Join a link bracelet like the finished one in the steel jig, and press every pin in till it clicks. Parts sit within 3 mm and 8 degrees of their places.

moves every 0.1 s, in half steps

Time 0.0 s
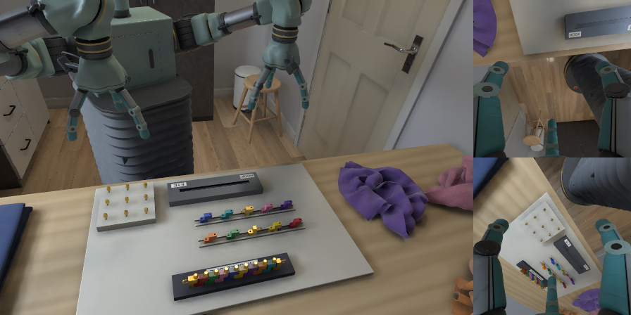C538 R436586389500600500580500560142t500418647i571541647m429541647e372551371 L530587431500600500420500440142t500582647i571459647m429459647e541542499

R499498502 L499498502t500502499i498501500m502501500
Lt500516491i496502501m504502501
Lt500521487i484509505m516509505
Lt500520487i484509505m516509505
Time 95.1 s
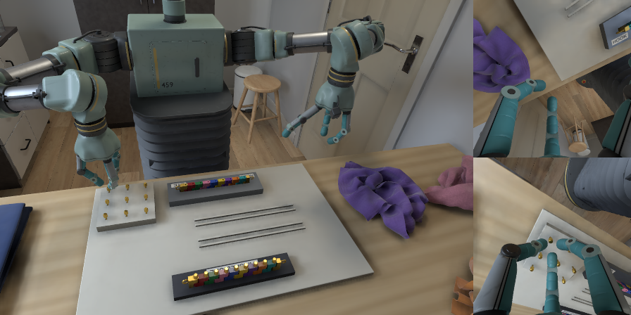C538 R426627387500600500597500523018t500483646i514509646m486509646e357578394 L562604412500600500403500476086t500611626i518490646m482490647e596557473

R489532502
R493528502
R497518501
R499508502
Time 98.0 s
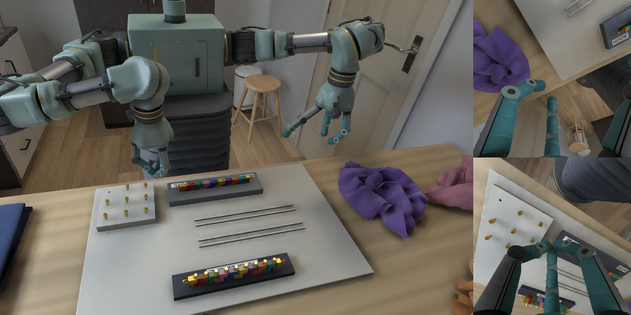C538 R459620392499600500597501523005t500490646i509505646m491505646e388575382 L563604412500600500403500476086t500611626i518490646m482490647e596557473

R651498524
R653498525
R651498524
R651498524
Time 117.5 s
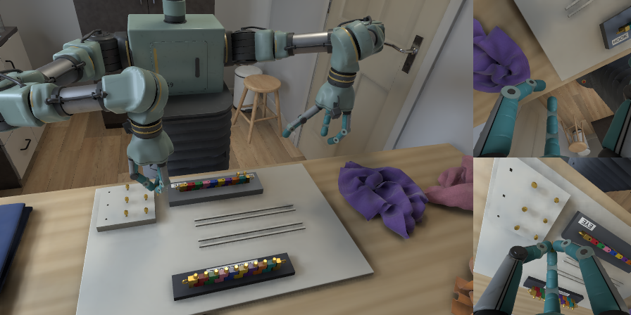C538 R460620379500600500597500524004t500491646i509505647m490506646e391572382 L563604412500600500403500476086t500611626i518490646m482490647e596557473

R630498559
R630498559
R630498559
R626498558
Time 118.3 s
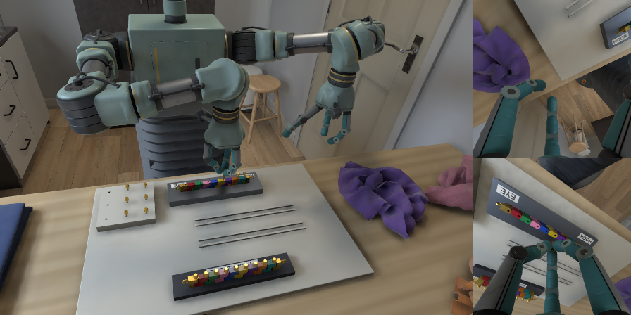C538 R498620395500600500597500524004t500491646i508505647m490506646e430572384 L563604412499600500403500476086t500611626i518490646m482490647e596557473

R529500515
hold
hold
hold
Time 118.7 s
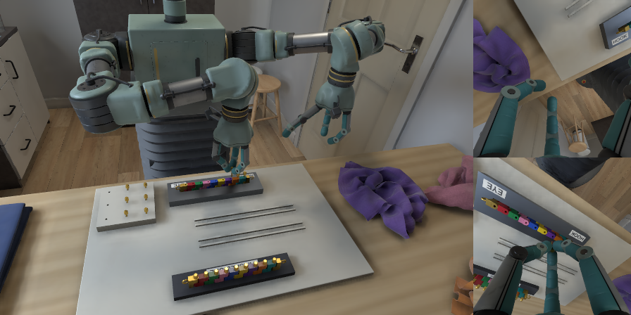C538 R502621397500600500597500524004t500491646i508505647m490506646e434572385 L562604412500600500403500476086t500611626i518490646m482490647e596557473

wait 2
R496502505
R493506506
R493508508
R493510506
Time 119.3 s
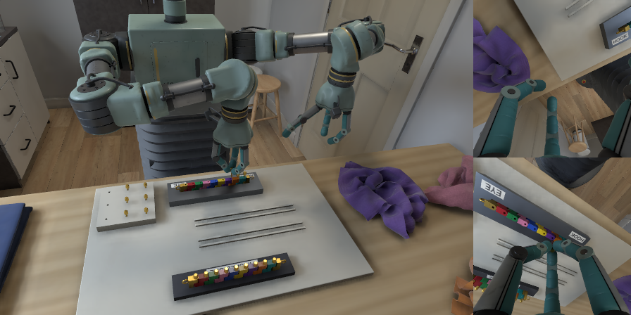C538 R502622397500600500597500524004t500491646i508505647m490506646e433573385 L563604412499600500403500476086t500611626i518490646m482490647e596557473

R496512505
R497512503
R497512503
R497512501i491497496m509495495
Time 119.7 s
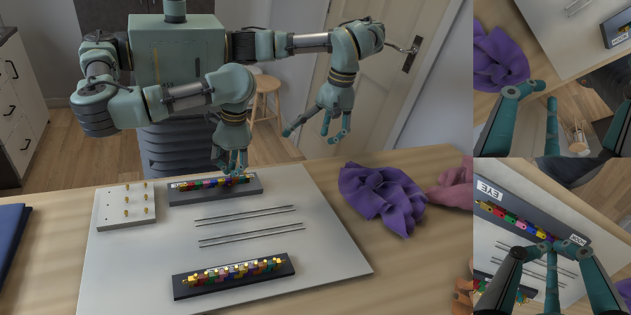C538 R502624398500600500597500524004t500491646i508505647m490506646e433575385 L563604412499600500403500476086t500611626i518490646m482490647e596557473

R497514501
R498514499
R498514499
hold
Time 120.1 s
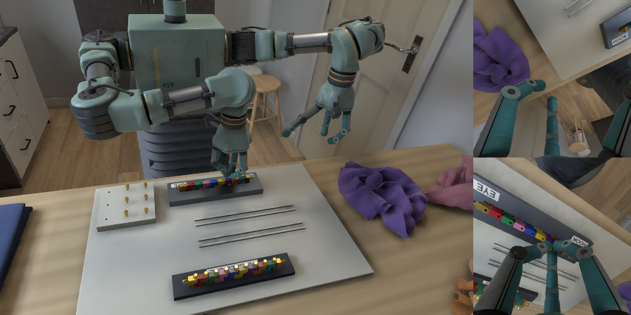C538 R502626398500600500597500524004t500491646i508505647m490506646e433577385 L563604412500600500403500476086t500611626i518490646m482490647e596557473

R497506501
hold
hold
hold
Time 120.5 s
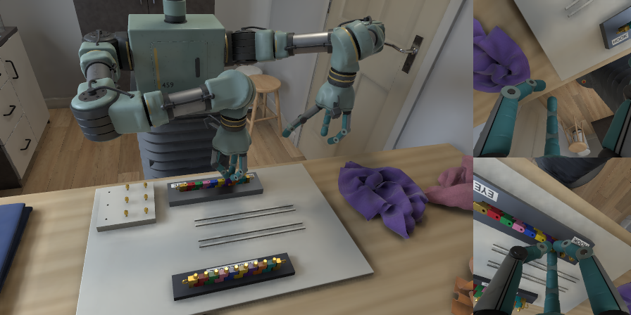C538 R502627398500600500597500524004t500491646i508505647m490506646e433577385 L563604412499600500403500476086t500611626i518490646m482490647e596557473

Rt500504498i495497497m506497497
Rt500501499i499499499m501499499
Rt500499500i501501500m499501500
Rt500498500i502501500m498501500
Rt500496500i503502500m497502500
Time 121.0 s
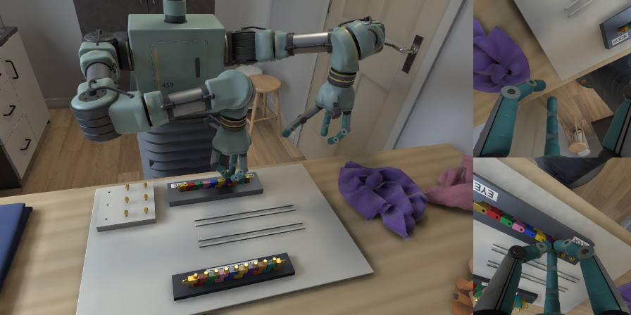C538 R502627398500600500597500524008t500490646i510506647m488507647e433577385 L563604412499600500403500476086t500611626i518490646m482490647e596557473

Rt500494500i505503500m495503500
Rt500494500m497502500
Rm499501500
hold
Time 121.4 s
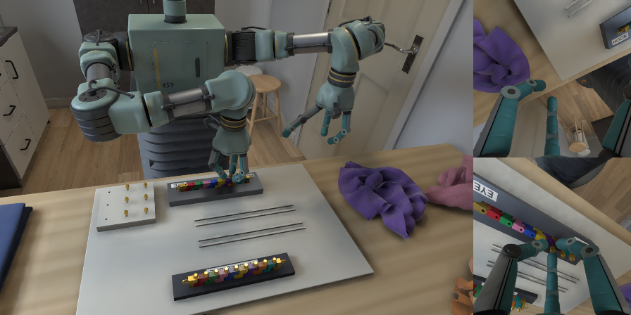C538 R502627398500600500597500524018t500483646i515509647m485509646e433577385 L563604412500600500403500476086t500611626i518490646m482490647e596557473

hold
R496492500
R485474501
R465460497
R430464493
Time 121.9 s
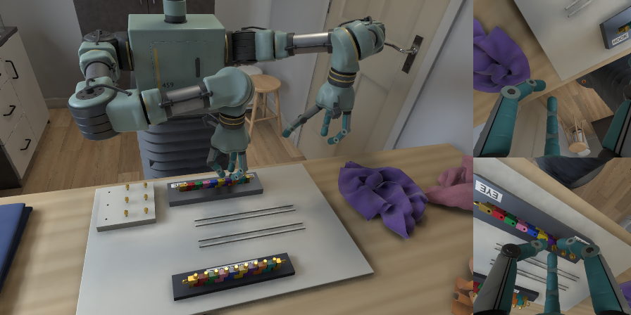C538 R500625397500600500597500524019t500483646i515509647m485509646e432575384 L563604412499600500403500476086t500611626i518490646m482490647e596557473

R397478489
R375490487
R366496486
R362498487
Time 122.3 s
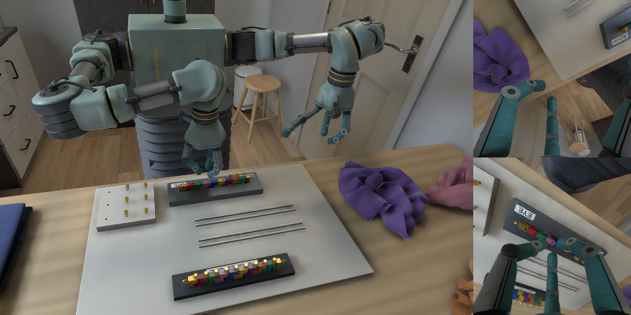C538 R483622395501600499597500524019t500483646i515509647m485509646e415575381 L562604412499600500403500476086t500611626i518490646m482490647e596557473

R362500487
R362500487
R362500487
R362500487
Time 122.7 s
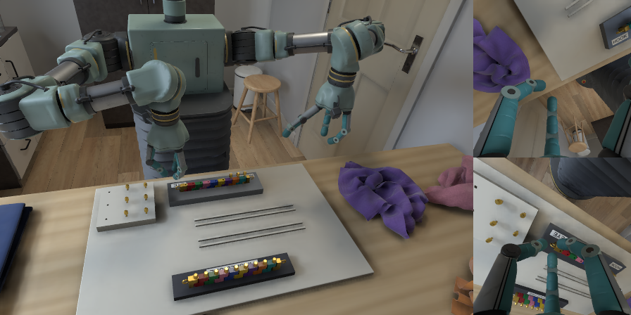C538 R462622393501600499597500524019t500483646i515509647m485509646e393575381 L563604412499600500403499476086t500611626i518490646m482490647e596557473

R366500486
R373502487
R388506490
R417516493
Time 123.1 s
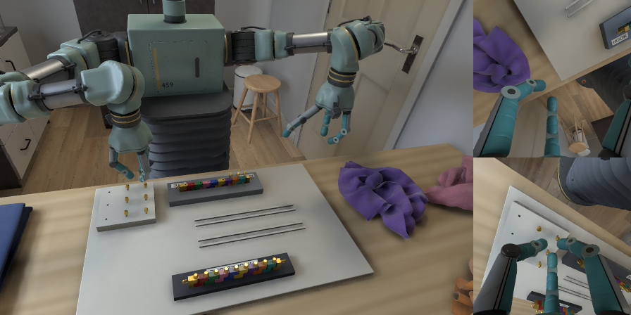C538 R442623390501600500597499524019t500483646i515509647m485509646e372575386 L562604412499600500403500476086t500611626i518490646m482490647e596557473

R449524498
R475522499
R491514501
hold
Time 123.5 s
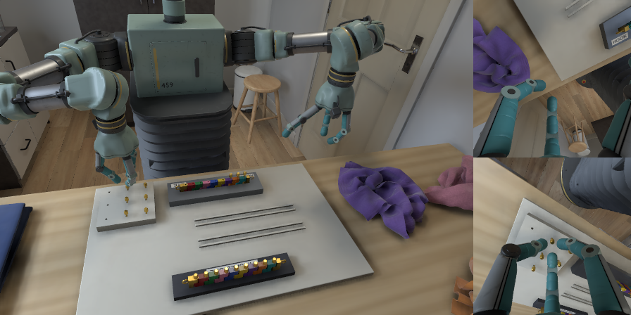C538 R435626390500600500597500524019t500483646i515509647m485509646e366577389 L562604412500600500403500476086t500611626i518490646m482490647e596557473

hold
hold
R499512502
R499526502
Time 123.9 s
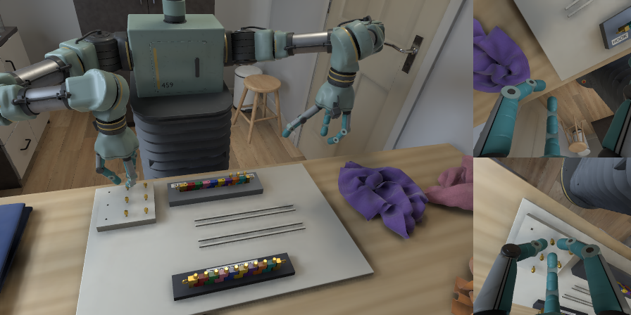C538 R435628390500600500597500524019t500483646i515509647m485509646e366578389 L562604412500600500403500476086t500611626i518490646m482490647e596557473

R499532502
R499528504500502500500
hold
hold
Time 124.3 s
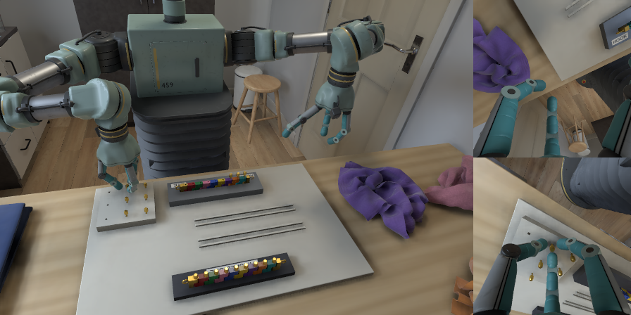C538 R436632390500600500597500523019t500483646i515509647m485509646e366581389 L562604412500600500403500476086t500611626i518490646m482490647e596557473

hold
hold
Rt500504500i496497500m503498500
Ri495497500m504497500
Rt500504500m504497500
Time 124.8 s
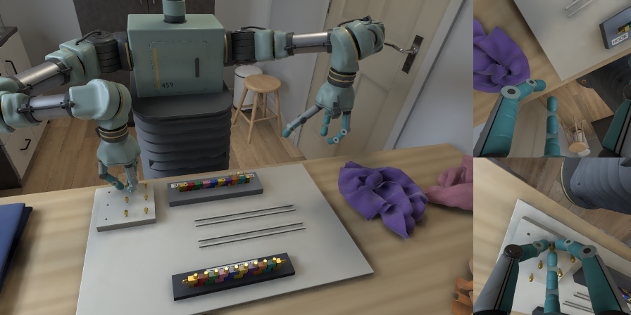C538 R436632390500600500597500523012t500486646i512507647m488507647e366581389 L562604412500600500403500476086t500611626i518490646m482490647e596557473

Rt500504500i495497499m504497500
Rt500504500i495497499m504498500
Rt500505500i495497500m505498500
Rt500502499i497498498m503498498
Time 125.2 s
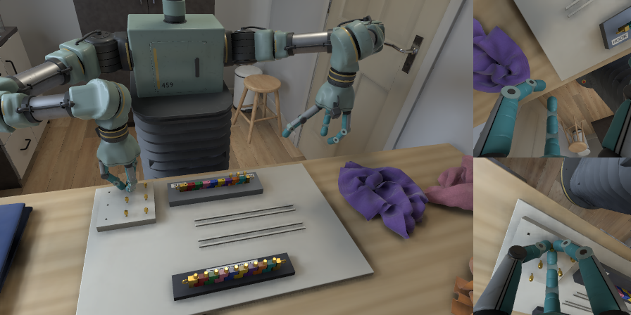C538 R436632390500600500597500523006t500489647i509505648m490506648e366581389 L562604412500600500403500476086t500611626i518490646m482490647e596557473

Rt500504497i493496495m507496495
Rt500506496i491495494m509495494
Ri492496495
R499492502m508496496
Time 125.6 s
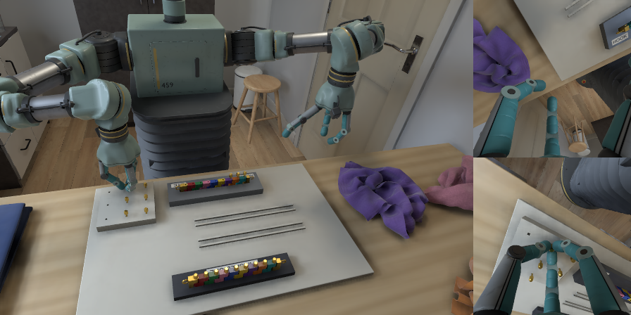C538 R436632390500600500597500523004t500489646i508505646m491505646e366581389 L562604412500600500403500476086t500611626i518490646m482490647e596557473

R502468501
R510440502
R545430506
R584434510
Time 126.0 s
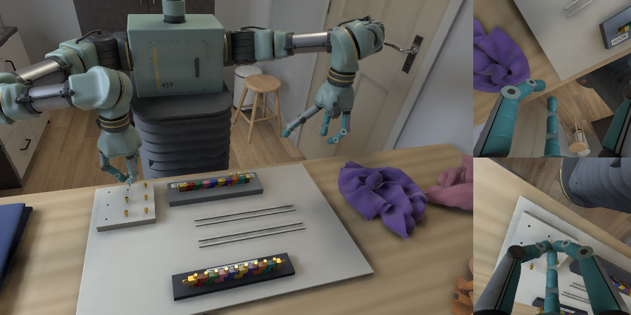C538 R439624390500600500597500523004t500489646i508505646m491505646e368577388 L562604412500600500403500476086t500611626i518490646m482490647e596557473

R619456512
R639474516
R647488517
R649494517
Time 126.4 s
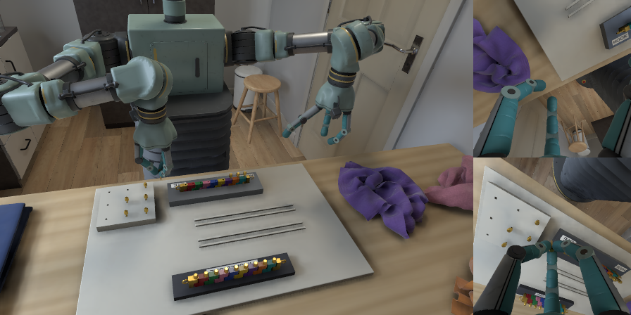C538 R460620392500600500597500523004t500489646i508505646m491505646e389574382 L563604412500600500403500476086t500611626i518490646m482490647e596557473

R649498517
R647498517
R643498517
R633498515
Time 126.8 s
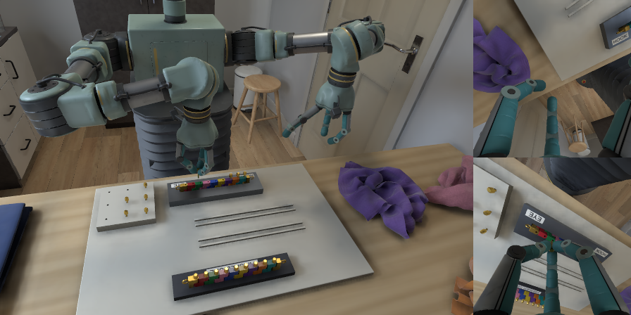C538 R484620394499600500597501523004t500489646i508505646m491505646e413573381 L563604412500600500403500476086t500611626i518490646m482490647e596557473

R606498514
R577498510e582508516
R547500507e549508512
R524500505
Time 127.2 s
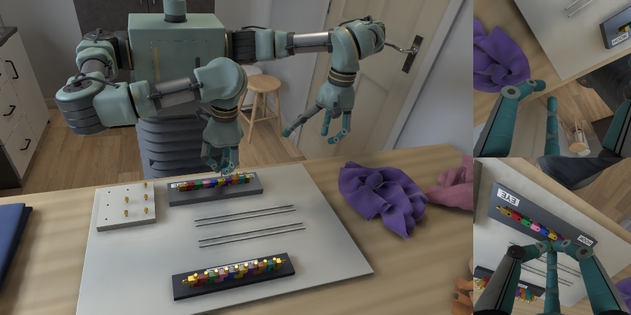C538 R497621396500600500597500523004t500489646i508505646m491505646e428573383 L563604412500600500403500476086t500611626i518490646m482490647e596557473

hold
Rm508495495
hold
hold
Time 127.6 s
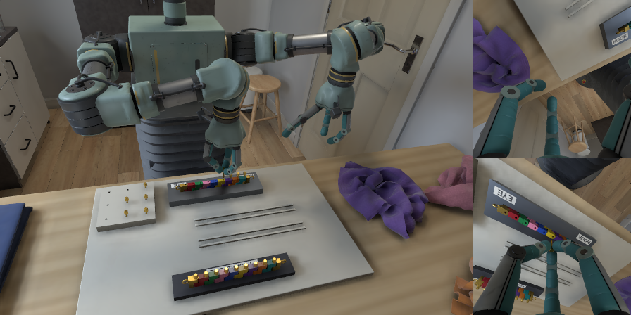C538 R497621396500600500597500523004t500489646i508505646m491505646e429573384 L563604412500600500403500476086t500611626i518490646m482490647e596557473

hold
R497502503
R498508506
R497510507
R497512507
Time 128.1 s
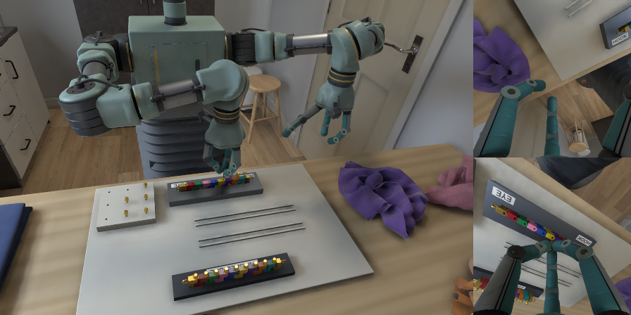C538 R497622396500600500597500523004t500489646i508505646m491505646e429574384 L563604412500600500403500476086t500611626i518490646m482490647e596557473

R498512506
R497514503
R497514501500498500500
R497514501
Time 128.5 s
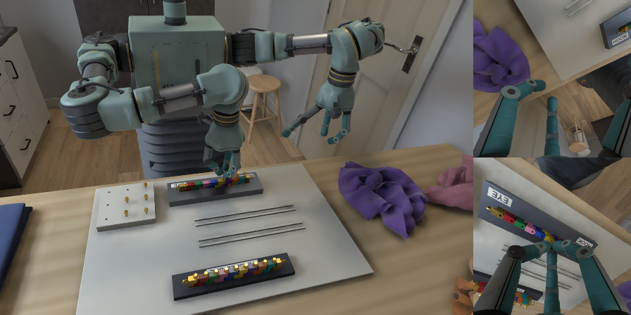C538 R497624397500600500597500523004t500489646i508505646m491505646e429576383 L563604412500600500403500476086t500611626i518490646m482490647e596558473

R497514501
R497514501
R497512501
R497510501
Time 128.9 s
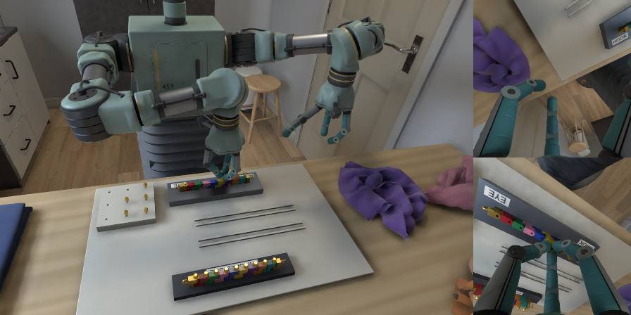C538 R497626397500600500597500524004t500490646i508505646m491505646e429577383 L563604412500600500403500476086t500611626i518490646m482490647e596557473

hold
hold
hold
Ri493497496m507495496
